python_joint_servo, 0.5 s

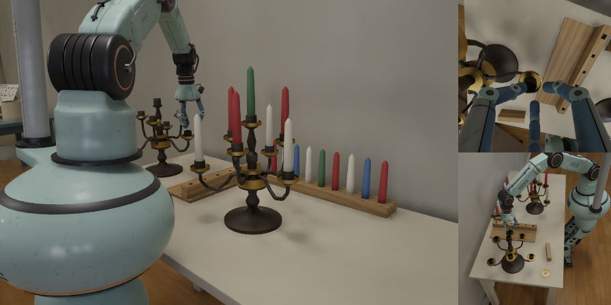R joints -39 52 68 -4 55 144, 498 404 932, 3 2 -100, -23 -97 -3, 31, tips 0 -23 146, 21 12 145, -21 12 145. Torso joints 313. Base. Camera -287 -653 1172, 66 71 -26, 73 -69 -3
arm.servo_j([-0.674, 0.904, 1.183, -0.063, 0.953, 2.509])
arm.gripper.move(0.031)
arm.move_thumb(0.000, -0.023, 0.146)
arm.move_index(0.021, 0.012, 0.145)
arm.move_middle(-0.021, 0.012, 0.145)
torso.move(0.313)
base.move(0.000, 0.000, 0.000)

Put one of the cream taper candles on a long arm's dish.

arm.servo_j([-0.496, 0.824, 1.290, -0.049, 0.930, 2.128])
arm.gripper.move(0.033)
arm.move_thumb(0.000, -0.024, 0.146)
arm.move_index(0.022, 0.012, 0.147)
arm.move_middle(-0.022, 0.013, 0.146)
